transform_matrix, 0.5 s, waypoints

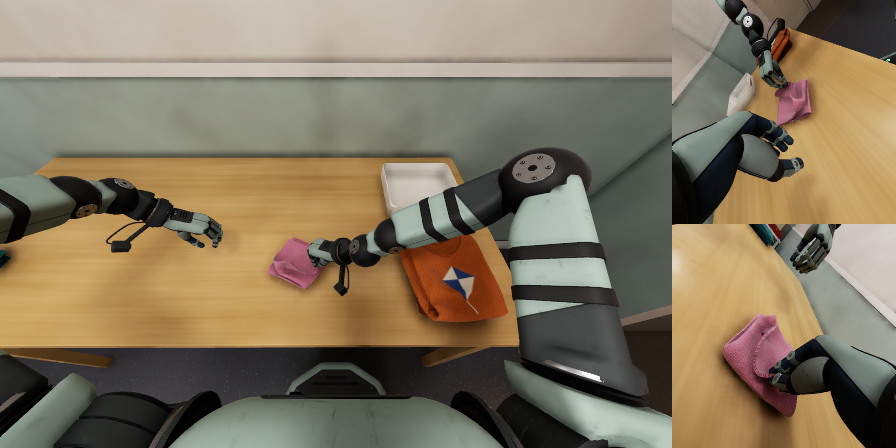R 431 54 49, 9 15 -98, 51 84 17, 0, tips 12 33 105, 19 41 105, 1 41 106, -11 39 102. L 442 331 132, 0 1 -100, -18 98 1, 20, tips 12 -23 104, 18 -56 105, 4 -55 105, -11 -56 102. Base. Head 0 52. Camera 129 2 617, 61 0 -79, 0 -100 0
right matrix: -0.858 0.506 0.086 0.431 0.513 0.845 0.150 0.054 0.003 0.173 -0.985 0.049; gripper: 0.000; thumb: 0.012 0.033 0.105; index: 0.019 0.041 0.105; middle: 0.001 0.041 0.106; ring: -0.011 0.039 0.102
left matrix: -0.984 -0.178 0.002 0.442 -0.178 0.984 0.005 0.331 -0.003 0.005 -1.000 0.132; gripper: 0.020; thumb: 0.012 -0.023 0.104; index: 0.018 -0.056 0.105; middle: 0.004 -0.055 0.105; ring: -0.011 -0.056 0.102
base: 0.000 0.000 0.000
head: 0.000 0.908

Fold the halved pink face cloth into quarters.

right matrix: -0.831 0.551 0.075 0.442 0.556 0.823 0.114 0.064 0.001 0.137 -0.991 0.066; thumb: 0.015 0.058 0.094; index: 0.016 0.028 0.099; middle: 0.005 0.033 0.102
left gripper: 0.019
